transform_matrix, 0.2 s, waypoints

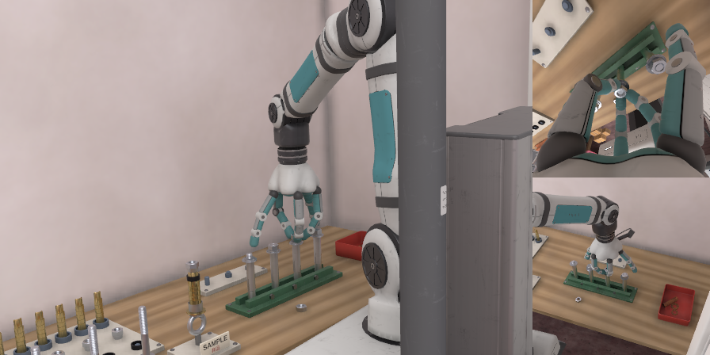R 429 -191 937, 0 0 -100, -99 10 0, 15, tips 0 -16 146, 91 -30 145, 8 12 145, -10 13 146, -89 -29 145. Camera -417 850 1337, 65 -73 -20, -76 -65 -5
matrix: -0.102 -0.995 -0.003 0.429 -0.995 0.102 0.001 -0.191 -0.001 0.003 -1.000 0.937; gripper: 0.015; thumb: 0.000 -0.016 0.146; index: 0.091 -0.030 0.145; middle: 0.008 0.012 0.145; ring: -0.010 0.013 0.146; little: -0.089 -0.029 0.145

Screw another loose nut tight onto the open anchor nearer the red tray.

matrix: 0.014 -1.000 0.001 0.430 -1.000 -0.014 0.002 -0.190 -0.002 -0.001 -1.000 0.938; gripper: 0.017; thumb: 0.000 -0.017 0.146; index: 0.090 -0.030 0.145; middle: 0.009 0.012 0.146; ring: -0.010 0.014 0.146; little: -0.089 -0.030 0.145
